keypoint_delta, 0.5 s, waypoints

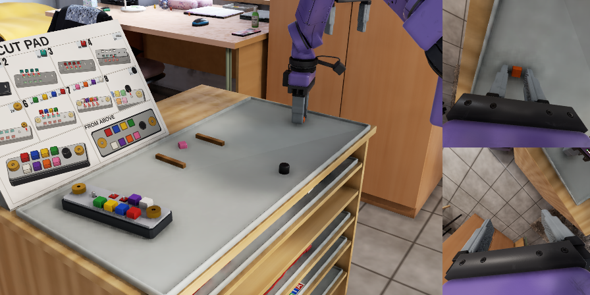R 340 262 1302, 0 100 0, -94 0 -33, 94. L 200 448 1123, 0 100 0, -37 0 -93, 33. Base. Camera 469, 0 43 90, 100 1 0

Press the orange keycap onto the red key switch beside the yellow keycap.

R500500500 L501501499511500532487500471
